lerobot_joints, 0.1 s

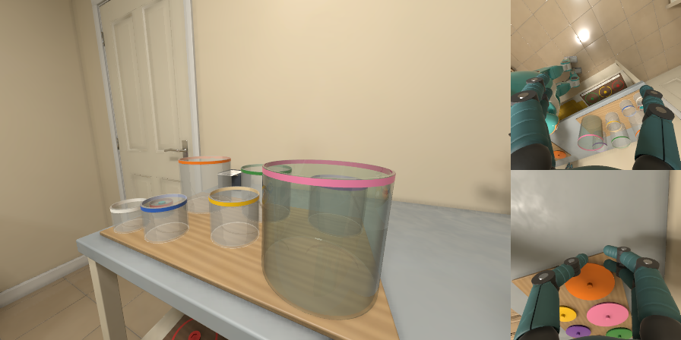R joints 73 130 -110 69 -50 68 -161, 93 -781 976, -1 -1 -100, 24 -97 1, 22, tips 0 -20 145, 12 19 147, -12 19 146. L joints 134 79 -83 94 -55 113 44, 387 267 1271, 0 0 -100, 100 -8 0, 126, tips 0 75 145, 12 -74 147, -12 -74 147. Torso joints 474. Base. Head -35 10. Camera 184 -54 1083, 81 -56 -18, -57 -82 0
{"right_j1.pos": 73.2, "right_j2.pos": 129.6, "right_j3.pos": -109.5, "right_j4.pos": 69.4, "right_j5.pos": -49.8, "right_j6.pos": 67.6, "right_j7.pos": -160.8, "right_grip.pos": 17, "right_thumb_x.pos": 0.0, "right_thumb_y.pos": -20.1, "right_thumb_z.pos": 145.2, "right_index_x.pos": 11.5, "right_index_y.pos": 19.0, "right_index_z.pos": 146.8, "right_middle_x.pos": -11.5, "right_middle_y.pos": 19.1, "right_middle_z.pos": 146.5, "left_j1.pos": 133.8, "left_j2.pos": 79.2, "left_j3.pos": -82.7, "left_j4.pos": 93.6, "left_j5.pos": -55.3, "left_j6.pos": 112.7, "left_j7.pos": 44.4, "left_grip.pos": 100, "left_thumb_x.pos": 0.0, "left_thumb_y.pos": 75.1, "left_thumb_z.pos": 145.4, "left_index_x.pos": 11.5, "left_index_y.pos": -74.1, "left_index_z.pos": 146.5, "left_middle_x.pos": -11.5, "left_middle_y.pos": -74.1, "left_middle_z.pos": 146.5, "t1.pos": 474.2, "forward.pos": 0.0, "left.pos": 0.0, "turn_left.pos": 0.0, "pan.pos": -35.0, "tilt.pos": 10.1}

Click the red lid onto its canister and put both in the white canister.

{"right_j1.pos": 73.0, "right_j2.pos": 129.6, "right_j3.pos": -108.8, "right_j4.pos": 69.9, "right_j5.pos": -50.3, "right_j6.pos": 67.7, "right_j7.pos": -160.1, "right_grip.pos": 18, "right_thumb_x.pos": 0.0, "right_thumb_y.pos": -20.2, "right_thumb_z.pos": 145.2, "right_index_x.pos": 11.5, "right_index_y.pos": 19.3, "right_index_z.pos": 146.9, "right_middle_x.pos": -11.5, "right_middle_y.pos": 19.2, "right_middle_z.pos": 146.4, "left_j1.pos": 133.5, "left_j2.pos": 79.2, "left_j3.pos": -82.9, "left_j4.pos": 93.0, "left_j5.pos": -55.7, "left_j6.pos": 112.7, "left_j7.pos": 43.7, "left_grip.pos": 100, "left_thumb_x.pos": 0.0, "left_thumb_y.pos": 75.1, "left_thumb_z.pos": 145.4, "left_index_x.pos": 11.5, "left_index_y.pos": -74.1, "left_index_z.pos": 146.5, "left_middle_x.pos": -11.5, "left_middle_y.pos": -74.1, "left_middle_z.pos": 146.5, "t1.pos": 474.2, "forward.pos": -42.4, "left.pos": -20.9, "turn_left.pos": -3.0, "pan.pos": -35.0, "tilt.pos": 10.1}
